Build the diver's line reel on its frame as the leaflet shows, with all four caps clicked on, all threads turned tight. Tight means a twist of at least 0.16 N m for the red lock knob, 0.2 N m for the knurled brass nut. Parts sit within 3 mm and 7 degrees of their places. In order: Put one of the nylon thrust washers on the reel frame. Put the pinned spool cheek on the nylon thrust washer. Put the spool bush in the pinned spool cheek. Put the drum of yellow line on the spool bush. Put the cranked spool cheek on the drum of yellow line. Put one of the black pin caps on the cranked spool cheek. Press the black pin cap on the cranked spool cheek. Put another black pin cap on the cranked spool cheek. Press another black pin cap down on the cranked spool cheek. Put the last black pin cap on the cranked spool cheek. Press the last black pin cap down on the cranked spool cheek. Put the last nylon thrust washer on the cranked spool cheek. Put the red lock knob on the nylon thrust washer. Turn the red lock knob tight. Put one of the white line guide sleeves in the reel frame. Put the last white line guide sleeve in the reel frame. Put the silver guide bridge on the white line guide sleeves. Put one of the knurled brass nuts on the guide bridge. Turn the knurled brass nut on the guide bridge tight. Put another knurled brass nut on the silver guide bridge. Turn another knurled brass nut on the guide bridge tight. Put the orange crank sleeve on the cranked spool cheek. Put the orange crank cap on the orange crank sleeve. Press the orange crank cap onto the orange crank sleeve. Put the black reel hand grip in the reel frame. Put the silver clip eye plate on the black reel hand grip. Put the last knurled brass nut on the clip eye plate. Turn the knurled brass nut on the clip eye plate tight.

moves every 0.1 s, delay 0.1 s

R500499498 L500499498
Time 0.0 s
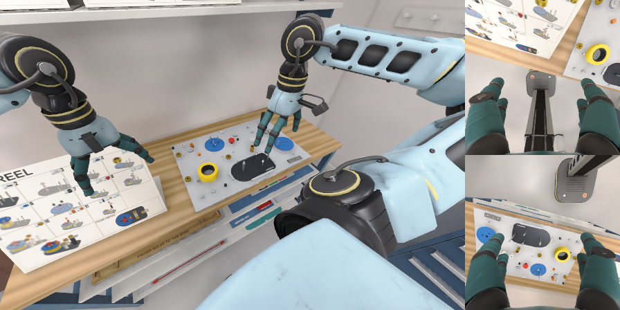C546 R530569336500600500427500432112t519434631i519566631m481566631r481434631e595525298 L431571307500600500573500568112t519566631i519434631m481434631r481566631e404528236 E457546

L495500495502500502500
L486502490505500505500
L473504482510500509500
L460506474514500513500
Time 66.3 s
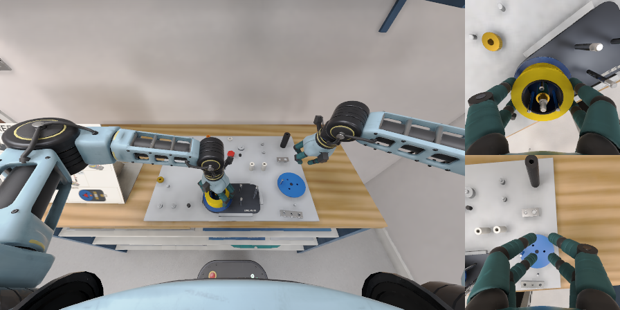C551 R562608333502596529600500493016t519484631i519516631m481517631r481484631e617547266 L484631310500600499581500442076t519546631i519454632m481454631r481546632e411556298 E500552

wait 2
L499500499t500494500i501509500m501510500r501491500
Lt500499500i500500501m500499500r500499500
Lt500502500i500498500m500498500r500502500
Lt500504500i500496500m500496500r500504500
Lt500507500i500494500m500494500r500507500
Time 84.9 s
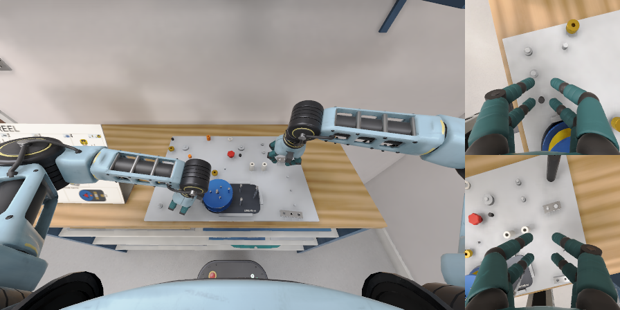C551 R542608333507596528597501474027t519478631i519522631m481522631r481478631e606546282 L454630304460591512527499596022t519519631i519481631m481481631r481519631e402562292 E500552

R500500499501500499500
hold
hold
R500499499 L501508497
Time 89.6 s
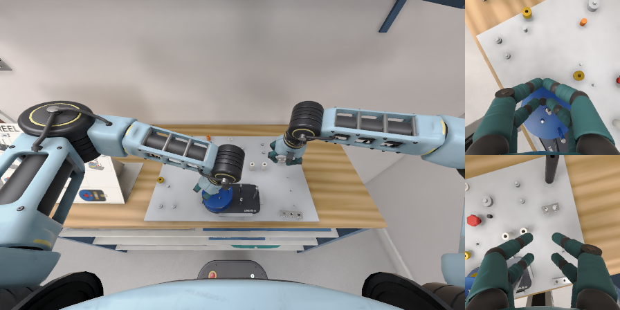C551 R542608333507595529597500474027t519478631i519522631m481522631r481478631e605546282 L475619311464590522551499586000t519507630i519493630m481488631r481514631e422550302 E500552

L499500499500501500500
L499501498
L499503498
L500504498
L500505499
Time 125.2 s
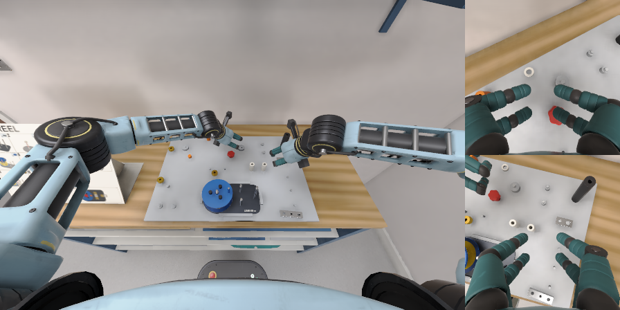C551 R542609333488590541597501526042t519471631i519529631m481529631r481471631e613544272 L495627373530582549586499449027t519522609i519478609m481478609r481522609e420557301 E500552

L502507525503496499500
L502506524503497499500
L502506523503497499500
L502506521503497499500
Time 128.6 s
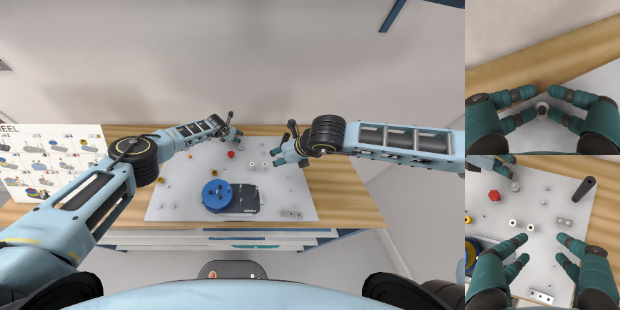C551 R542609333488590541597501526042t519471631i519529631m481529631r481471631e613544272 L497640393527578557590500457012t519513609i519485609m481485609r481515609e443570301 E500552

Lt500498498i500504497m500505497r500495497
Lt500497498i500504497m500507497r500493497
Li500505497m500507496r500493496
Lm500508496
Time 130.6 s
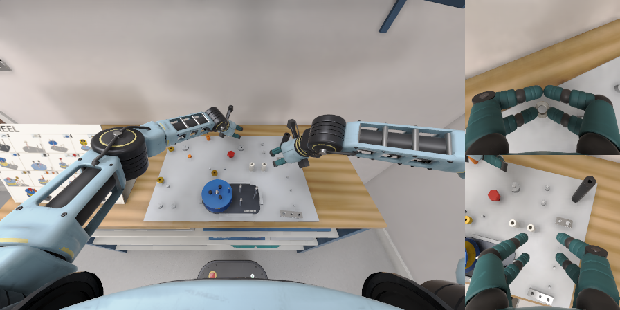C551 R542609333488590541597501526042t519471631i519529631m481529631r481471631e613544272 L497631390528578556589500455000t519509607i519493605m481486609r481514609e437565302 E500552

L493487435499526499500
L491485423499531499500e434482484
L491485417499533499500
L491485415499534500500
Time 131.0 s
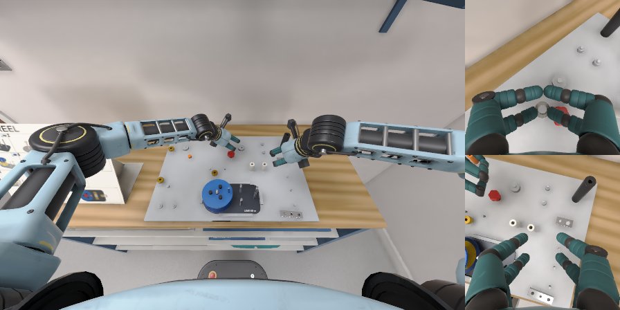C551 R542609333488590541597501526042t519471631i519529631m481529631r481471631e614544272 L495627368544577546571501430000t519509607i519493605m481486609r481514609e416560300 E500552

L492484414498535500500
L491484413498535500500
L491484414498535500500
L491487417498533500500
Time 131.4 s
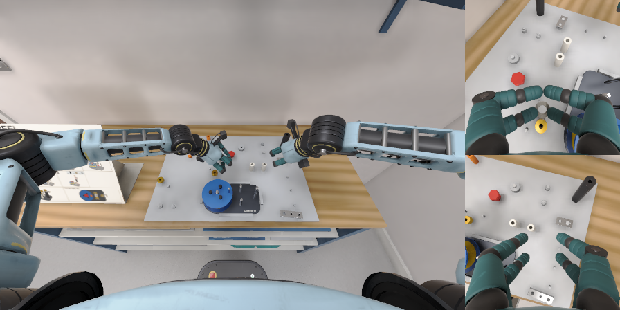C551 R542609333488590541597501526042t519471631i519529631m481529631r481471631e614544272 L492621334559578522533501405000t519509607i519493605m481486609r481514609e395555288 E500552

L491490423498531500500e475496477
L493498440498525500500
L496504459498517499500
L498506478498510500500
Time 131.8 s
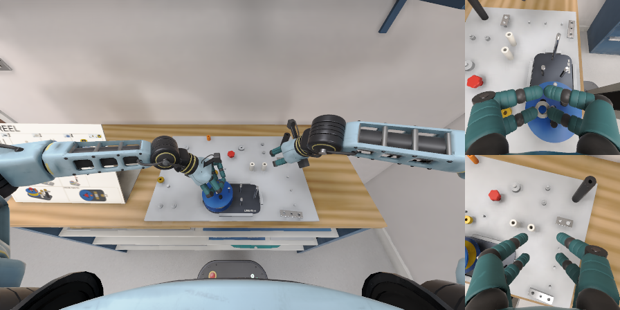C551 R542609333488590541597501526042t519471631i519529631m481529631r481471631e614544273 L489619312563578502502501400000t519509607i519493605m481486609r481514609e387554281 E500552

L499503490
hold
hold
hold
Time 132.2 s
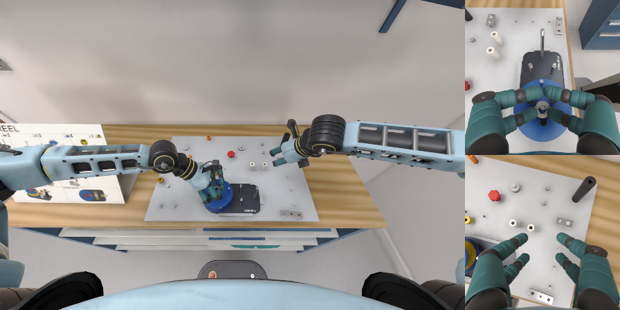C551 R542609333488590541597501526042t519471631i519529631m481529631r481471631e614544273 L489620309563578499498500400000t519509607i519493605m481486609r481514609e387555281 E500552

hold
hold
L500500499
L501501500
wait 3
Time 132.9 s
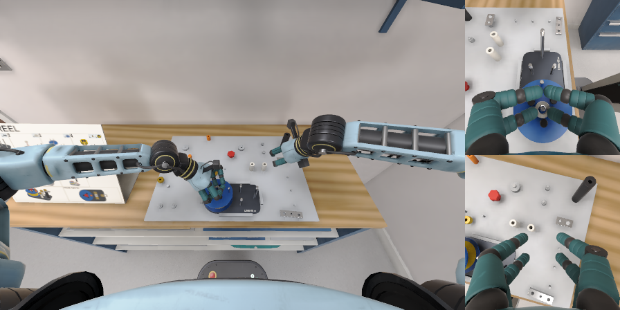C551 R542609333488590541597501526042t519471631i519529631m481529631r481471631e614544273 L489620310563578498498499400000t519509607i519493605m481486609r481514609e387555281 E500552

hold
L500500499
L501502499501499499500
L501504499
L501505499
L500505499
L500506499
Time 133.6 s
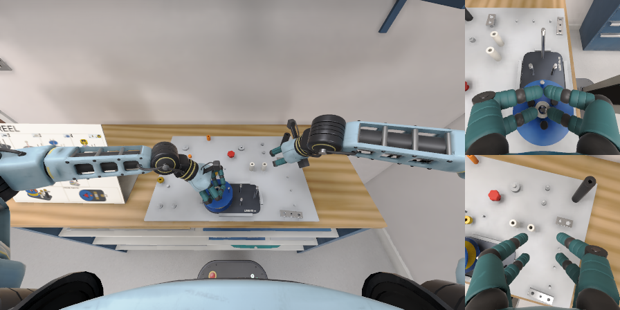C551 R542609333488590541597501526042t519471631i519529631m481529631r481471631e614544273 L490621310564577500499500400000t519509607i519493605m481486609r481514609e388556281 E500552

L500506499
L500506499
L500505499
L499505499
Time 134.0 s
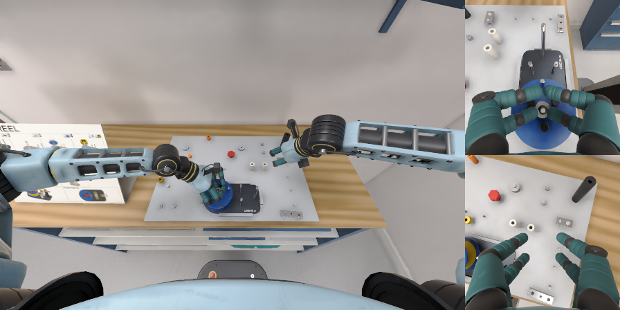C551 R542609333488590541597501526042t519471631i519529631m481529631r481471631e614544273 L490624310563577500499500400000t519509607i519493605m481486609r481514609e388557282 E500552

L499505499
L500506499
hold
L500498499
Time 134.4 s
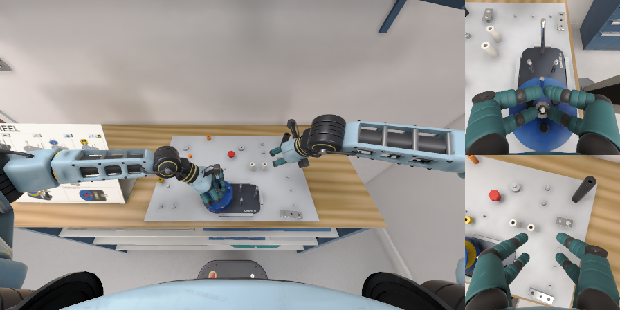C551 R542609333488590541597501526042t519471631i519529631m481529631r481471631e614544273 L490625310563577500499500400000t519509607i519493605m481486609r481514609e388558282 E500552

hold
hold
L500499499
hold
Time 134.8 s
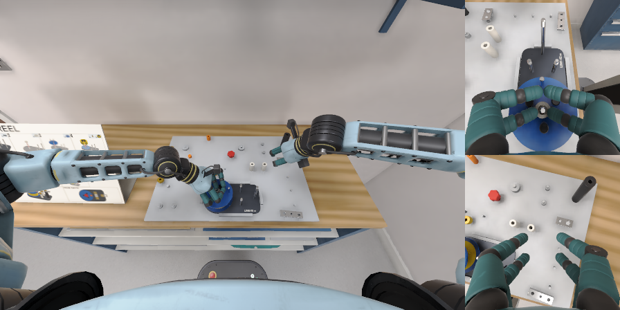C551 R542609333488590541597501526042t519471631i519529631m481529631r481471631e613544273 L490625310563577500499500400000t519509607i519493605m481486609r481514609e388557282 E500552

hold
Lm500507496
Lt500503501i500497501m500504497r500496497
Lt500507502i500492503m500499499r500501499
Lt500509502i500489503m500496500r500504500
Li500491503m500495500r500504500
hold
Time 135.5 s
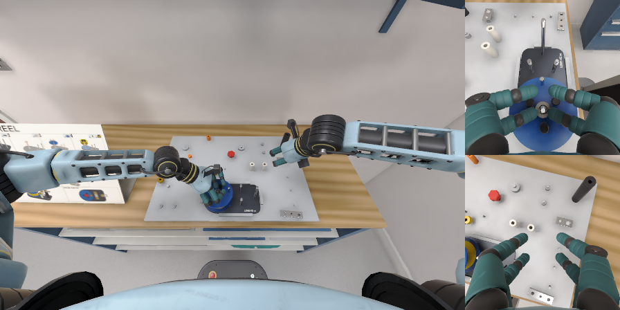C551 R542609333488590541597501526042t519471631i519529631m481529631r481471631e614544273 L490625310563577500499500400017t519517609i519484608m481483609r481517609e388557282 E500552

hold
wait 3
R498500500500498500500t500505500i500495500m500494500r500505500
R491503505498491499500
R481508511495481498500t500505500i500495500m500494500r500505500 L500497500
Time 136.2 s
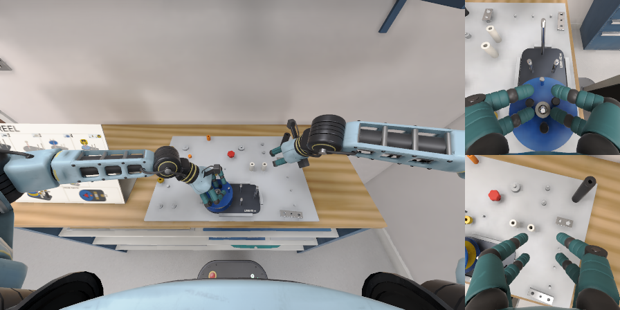C551 R542609333488590541597501526040t519472631i519528631m481528632r481471631e613544273 L490625310563577500499500400020t519518609i519482609m481481609r481519609e388557282 E500552

R468514519492468496500t500501500m500497499 L497488501500498501500
R458518527490458494500t500504499i500492498m500492498r500508498 L489479504500493502500
R449520532490450491500t500501500i500499500m500498500r500501500 L469476510499480504500
R443521533491446490500t500504500i500495499m500494499r500505499 L448479518499466506500
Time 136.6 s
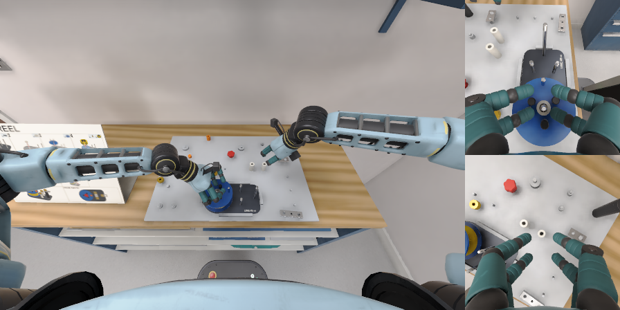C551 R533614339481594527583500556030t519476631i519523631m481522631r481477631e605545283 L488621310563578502502500400020t519518609i519482609m481481609r481519609e387556280 E500552

R440523533493444488500t500499500i500501500m500501500r500499500 L433482524498456507500
R440523532495445487500t500500501i500501500m500502500r500499500 L427484526497452508500
R443522530498447486500r500498501 L426485528495451508500
R449520527500452487500 L427486529494450507500
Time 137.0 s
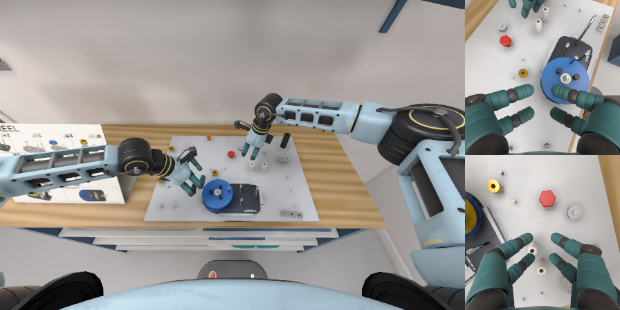C551 R510623353487599502521501598027t519478631i519521630m481520630r481479630e569552302 L464614320547584529554500416020t519518609i519482609m481481609r481519609e375551262 E500552

R460516520502462490500 L430486529494452506500
R472510513502473493500 L436487526494456506500
R486505507502485496500 L450489520494465505500
L466492514496475503500
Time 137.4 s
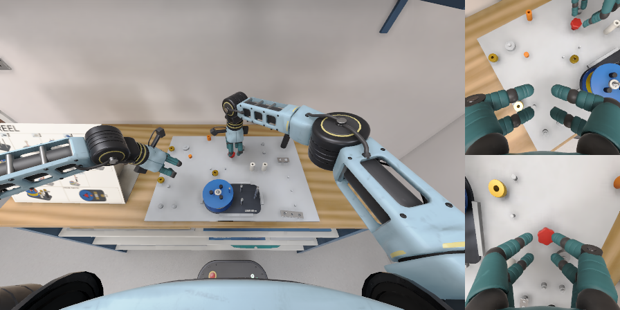C551 R497629360499600498477501597027t519478632i519521631m481521631r481478631e545558302 L440610330520589541591499458020t519518609i519482609m481481609r481519609e374551255 E500552

L482495508498486502500
hold
R501499498 L499499500500498501500
hold
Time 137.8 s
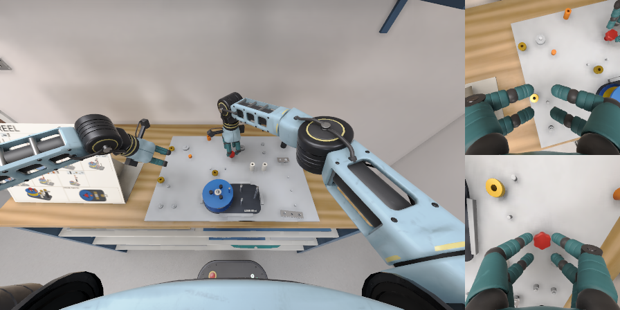C551 R496629360500600499474501597027t519478632i519521631m481521631r481478631e543558302 L432608333512590541596499473020t519518609i519482609m481481609r481519609e373550256 E500552

hold
R502506498
R502513498501500501500
R502517498
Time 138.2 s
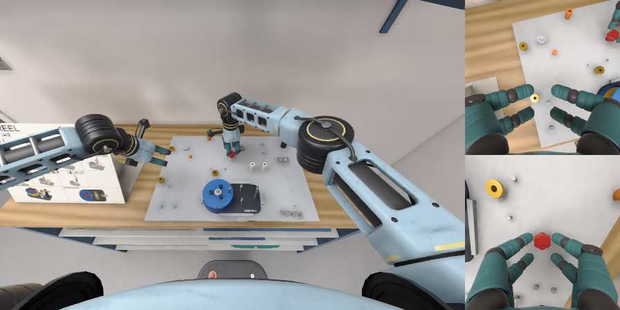C551 R496630360500600500474500597027t519478632i519521631m481521631r481478631e543559302 L432608334511590542597500474020t519518609i519482609m481481609r481519609e373550256 E500552

R502515498
R502509498
hold
hold
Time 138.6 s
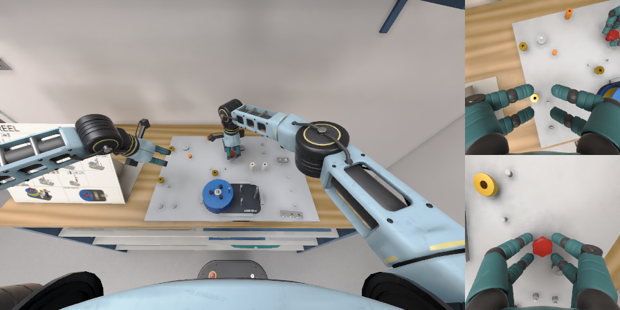C551 R496635360499600500474500597027t519478632i519521631m481521631r481478631e543561301 L432608334511590542597500474020t519518609i519482609m481481609r481519609e373550256 E500552

R501499499t500506500i500496501m500496501r500506500 L501499499
hold
Rt500507499m500496500
Rt500507500i500495500m500495500r500506500
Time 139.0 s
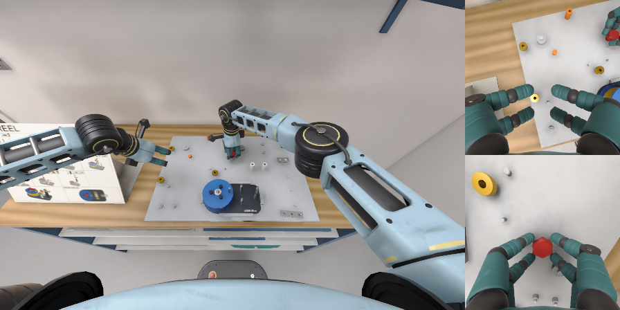C551 R496635360499600500474500597021t519482632i519519631m481519631r481481631e543561301 L432608334511590542597500474020t519518609i519482609m481481609r481519609e373550256 E500552

Rt500506500i500494500m500494500r500506500
Rt500504500i500494500r500506500
Ri500498499m500498499r500502499
Rt500505498i500493497m500492497r500508497
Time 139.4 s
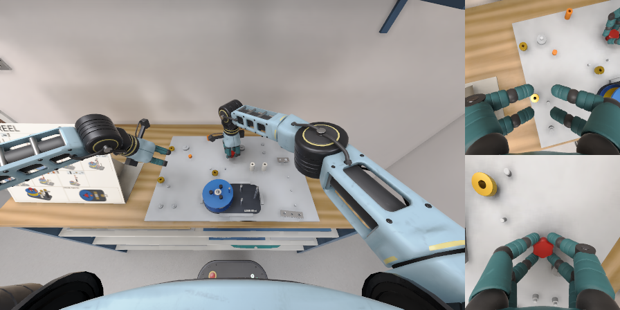C551 R496635360499600500474499597010t519488632i519514632m481515632r481486632e543561301 L432608334511590542597500474020t519518609i519482609m481481609r481519609e373550256 E500552

Rt500509496i500487494m500486494r500514494
Rt500511495i500484493m500483493r500517492
R501498498m500483492r500517492
R501492498t499508497i500490496m500486494r500513494
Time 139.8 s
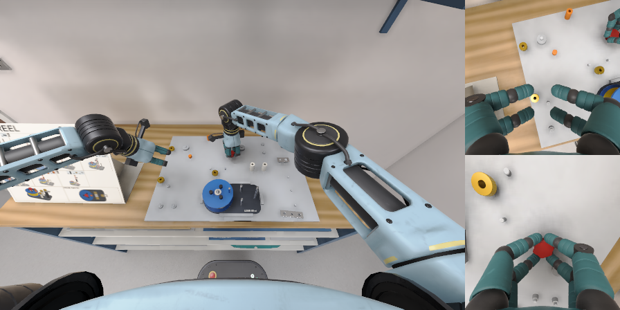C551 R496635360499600500474500597000t519493630i519509629m481511630r481491630e543561301 L432608334511590542597500474020t519518609i519482609m481481609r481519609e373550256 E500552

R502486498t499507497m500488495r500510496
R502480498r500508497
R502479498
R501484498i500491496m500490495
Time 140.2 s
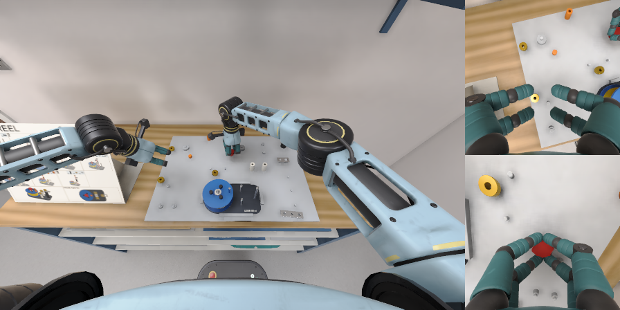C551 R497631360499600500474499597000t520493630i519508629m481509630r481493629e545559302 L432608334511590542597500474020t519518609i519482609m481481609r481519609e373550256 E500552

Rt498506498i500492497m500491496r500508497
Rt498505498i500493497m500492496r500507497
Rr500506497
Rt498504498i501494498m501493497r501505498
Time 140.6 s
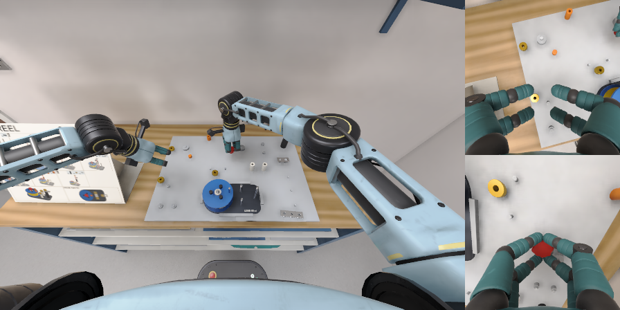C551 R496628360499600500474499597000t520493630i519509629m481509630r481493629e546557302 L432608334511590542597500474020t519518609i519482609m481481609r481519609e373550256 E500552

Ri501495498m501494497r501504498
Rt499503499m501494498r501504499
R502499498i501496499m501495498r501504499
R503499498m501494498r501504499
Ri501496499m501495498r501504499
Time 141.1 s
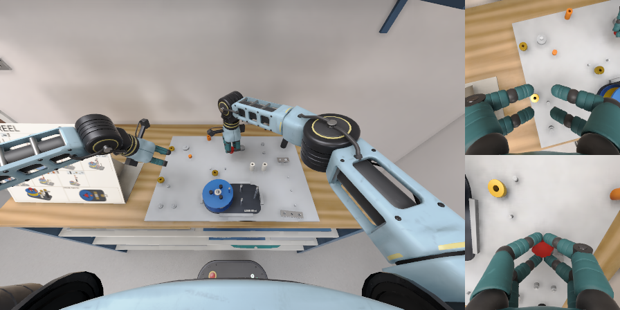C551 R496628360499600500474500597000t520493630i519509630m481510630r481492630e546557302 L432608334511590542597500474020t519518609i519482609m481481609r481519609e373550256 E500552

Rt498503499i501497499m501496498r501502499
Rt498502499i501498499m501497498r501501499
Rt498501499i501499499m501498499r501500500
Ri501500499m501499499r501499500
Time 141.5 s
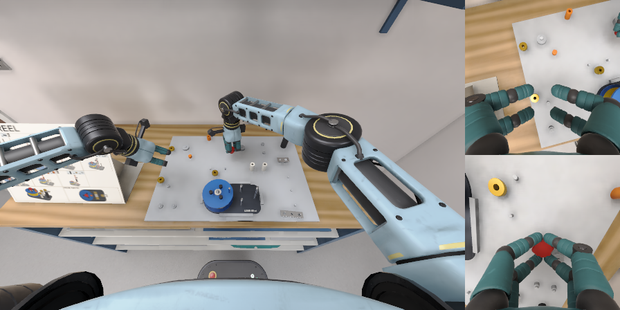C551 R497628360499600500474499597000t520493630i519509630m481510630r481492630e546557302 L432608334511590542597500474020t519518609i519482609m481481609r481519609e373550256 E500552

R500498492500497500500i501499499m501498499r501500500
R497494481500492499500t499504498i501495498m501494497r501504498
R493489463500483499500t499507497i501491497m501489496r501508497
R489483445500474500500t499508497i501489496m501488495r501510496e529479503 Le500501501
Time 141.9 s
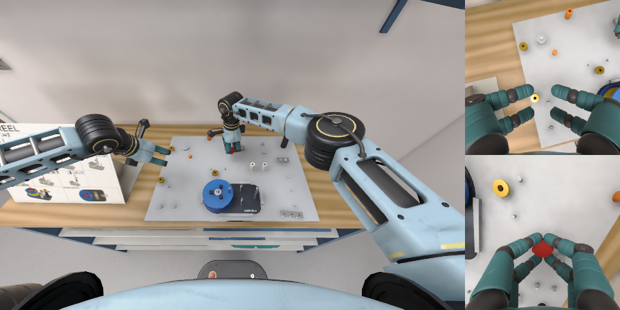C551 R496627356500600500469499595000t519493630i519509629m481510629r481492629e551554303 L432608334512590542597500474020t519518609i519482609m481481609r481519609e373550256 E500552

R486479431499467500500i501490496m501488495r501510496
R484477423499463499500t498507497i501491496m501489495r501509496e515486500 Le501496503
R483477421498462499500t498505497i501493497m501491496r501507497e511481499
R483479424498463499500t498504498i501495498m501493497r501505498
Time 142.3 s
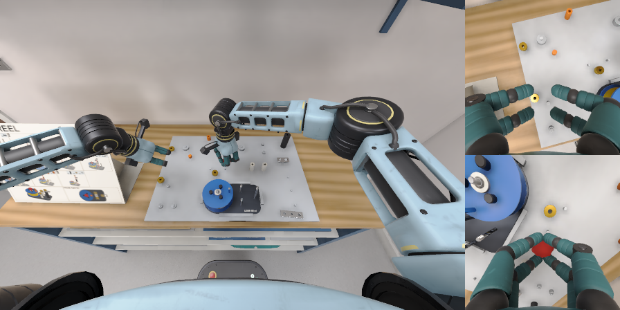C551 R491621336500600501439499579000t520494630i519509629m481509630r481493629e559548303 L432608334511590541597500474020t519518609i519482609m481481609r481519609e373550256 E500552

R486486435498469499500t498503499i502496499m501495498r502503499
R490497451499477499500i502496499m502494498r502504499
R495503469499485500500t498504498i502495498m502494497r502504498
Ri502496498m502495497r502504498
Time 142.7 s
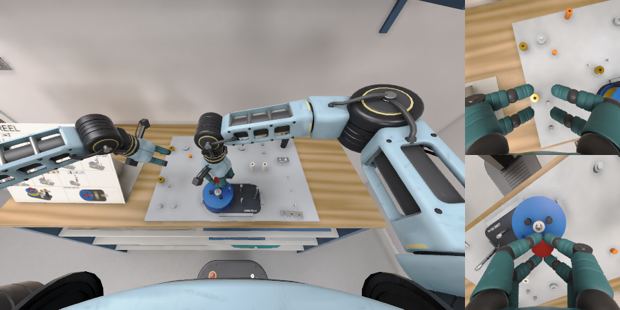C551 R486615313501600501413500549000t519493630i519509630m481509630r481492630e559543303 L432608334512590542597500474020t519518609i519482609m481481609r481519609e374549256 E500552

R500501494t498503499i502497499m502496498r502502499
Ri502498499m502496498r502502499
R500499498499500500500t499504498i502495498m502493497r502504499
Ri502495498m502494498r502504499
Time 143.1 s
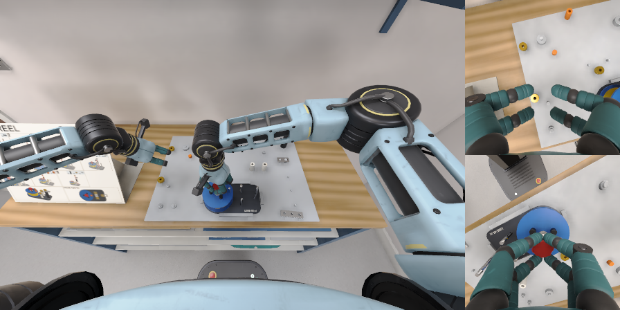C551 R485616310501600501410501544000t519493630i519509630m481510630r481492629e559544303 L432608334511590542597500474020t519518609i519482609m481481609r481519609e373549256 E500552

Ri502496498m502494498r502503499
R501500500t498503499i502496499m502495498r502503499
Ri502496498m502494497r502504498
R501501500500500499500t498504498i502495498m502494497r502504498
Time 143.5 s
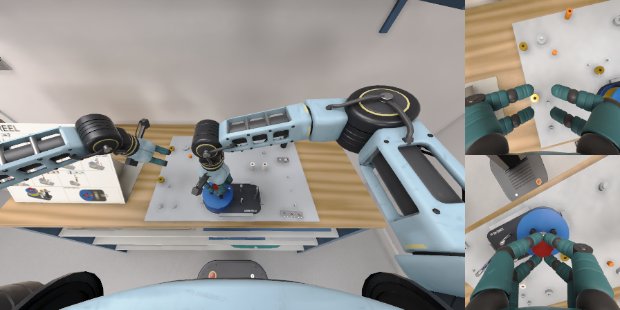C551 R485616310501600500410501544000t519493630i519509630m481510630r481492630e559544303 L432608334511590542597500474020t519518609i519482609m481481609r481519609e373549256 E500552

R501503499i502496498m502494497r502503498
R501504499t498503498i502496499m502495498r502503499
R501505499t498504498i502495498m502494497r502504499
R501505499t498506498i502493497m502491496r502507498
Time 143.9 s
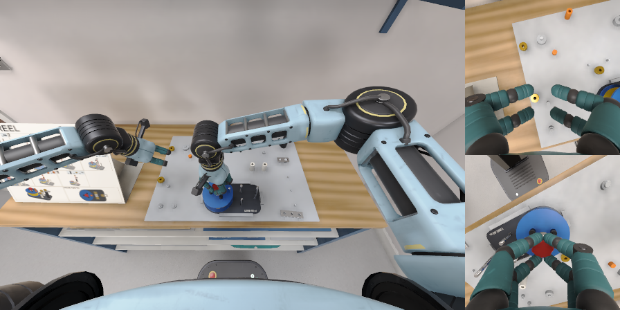C551 R485617310502600500410502543000t519493630i519509630m481509630r481492629e558544303 L432608334511590542597500474020t519518609i519482609m481481609r481519609e373549256 E500552

R501505499t498507497i502492496m502490496r502508497
Ri502492497m502490496r502508497
R501502500t498506497i502493497m502491496r502507497
Rt498505498i502494498m502492497r502506498
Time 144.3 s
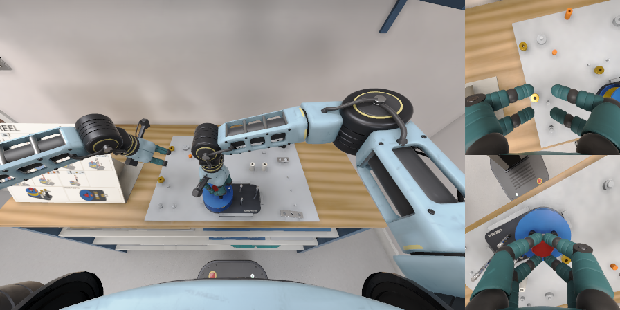C551 R485619310502600500410502543000t519493630i519509629m481509630r481492630e558545303 L432608334511590542597500474020t519518609i519482609m481481609r481519609e373549256 E500552

Ri502495498m502493497r502505498
Rt498504498i502495498m502493497r502504498
Ri502496498m502494497r502504498
Rt499503499i502497499m502495498r502503499
R501501499i502497499m502495498r502503499
R502501499500512500500t498504498i502495498m502494497r502504498
R502501499500535500500t498504498i502495498m502494497r502504498
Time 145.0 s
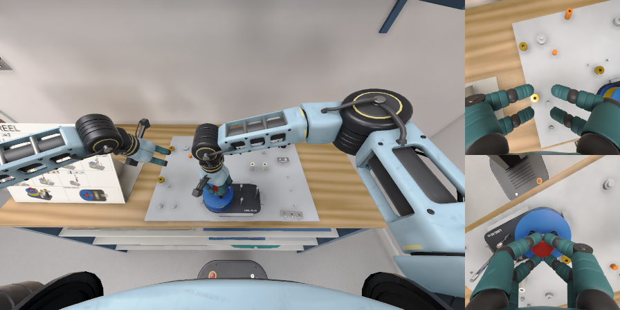C551 R485619310502600500410502544000t520493630i519509630m481509630r481492630e558545303 L432608334511590542597500474020t519518609i519482609m481481609r481519609e373549256 E500552

R502501499500555500500i502496498m502494497r502504498
R502501499501566500500i502495498m502492497r502504499
R502501499501569500500t498506497i503493497m503490495r503506497e498496500
R502501498501569500500t498507497i503491497m503489495r503508497
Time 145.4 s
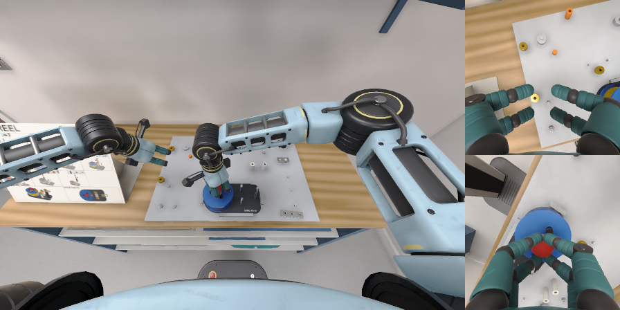C551 R485620310502600499455502589000t519493630i519509629m481510630r481492629e558545303 L432608334511590542597500474020t519518609i519482609m481481609r481519609e374549256 E500552

R502501498500569500500i503491497m503489495r503508497
R501501498500569500500i503491496m503488495r503508497
R501501498500569500500i503491496m503489495r503507497
R501501498500569500500i503492496m503489495r503507497e498494499
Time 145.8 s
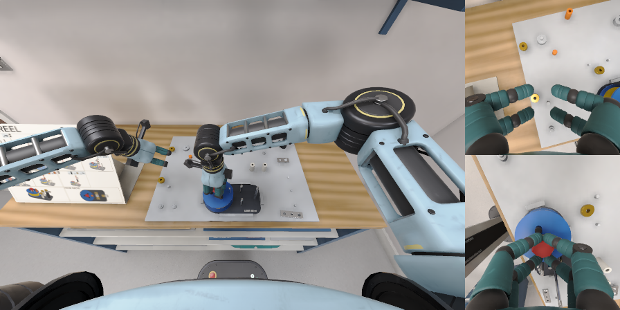C551 R485620310500600498537501593000t519493630i519508629m481509629r481493629e558545303 L432609334511590542597500474020t519518609i519482609m481481609r481519609e374550256 E500552

R501501498500569500500t498506497i503493497m503490495r503506497
R501501498500569499500i503493497m503490495r503506497
R501501498500569499500i503493497m503490495r503506497
R501501498500569499500i503492497m503489495r503507497
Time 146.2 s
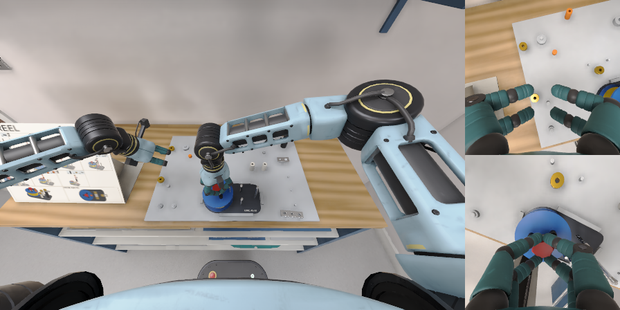C551 R485620310499600499597501523000t519493629i519508629m481509629r481493629e558541303 L432608334511590542597500474020t519518609i519482609m481481609r481519609e373549256 E500552

R500501498500569500500t498507497i503491496m503488495r503508497
R500501498500568500500i503490496m503488495r503509497
R500501498500568500500i503490496m503488494r503509497
R500501498500569500500i503490496m503487494r503508497e494493499
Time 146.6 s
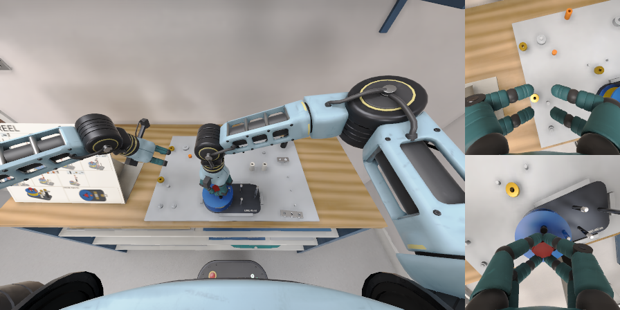C551 R484620310499600500582501443000t519493629i519508629m481509629r481493629e557539303 L432608334511590542597500474020t519518609i519482609m481481609r481519609e373549256 E500552

R500501498500569500500i503491496m503488494r503508496
R500501498500569500500i503492497m503488495r503507497
R500501499500569499500i503492497m503489495r503507497
R500501499500569499500i503492497m503489495r503506497
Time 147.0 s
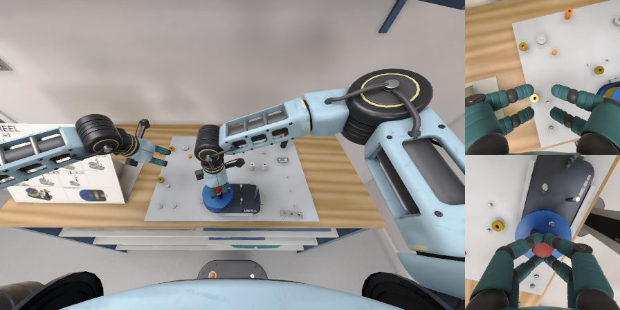C551 R484620310499600501512501401000t519493629i519508629m481509629r481493629e556537302 L432608334511590542597500474020t519518609i519482609m481481609r481519609e373549256 E500552

R500501499500569500500t498506497i503492497m503489495r503506497e492492498
R500501499500569500500i503492496m503489495r503506497
R500501499500569500500i503492496m503490495r503506497
R500501499500569500500t498507497i503492497m503489495r503507497
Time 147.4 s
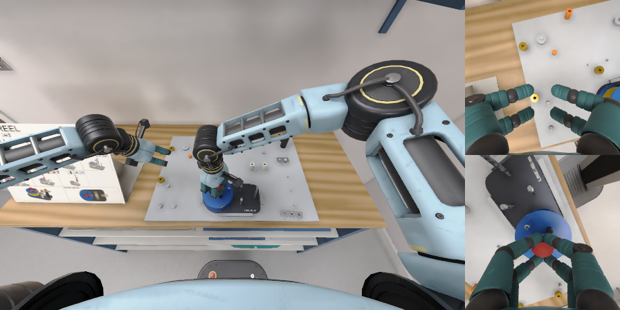C551 R484620310501600501433501425000t519493629i519508629m481509629r481492629e553533302 L432608334511590542597500474020t519518609i519482609m481481609r481519609e373549256 E500552

R501501500500556500500t498508497i503491497m503488495r503509497
R501501500500534500500i503491496m503488494r503509496
Ri503491496m503488494r503509496
Ri503491496m503488495r503508497
